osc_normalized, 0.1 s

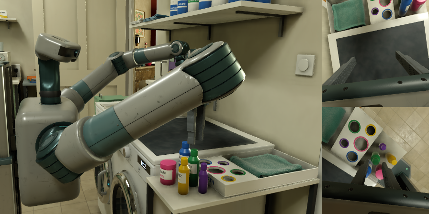R 492 -171 166, 0 -1 -100, -86 -51 0, 42. L 640 120 216, 14 -30 -94, -99 -1 -15, 128. Base. Camera 23 -977 452, 38 90 -19, 92 -39 3

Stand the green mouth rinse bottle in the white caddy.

[-0.003, 0.003, -0.048, 0.000, 0.000, 0.000, 0.35, 0.000, 0.000, 0.000, 0.000, 0.000, 0.000, -1.00, 0.000, 0.000, 0.000]
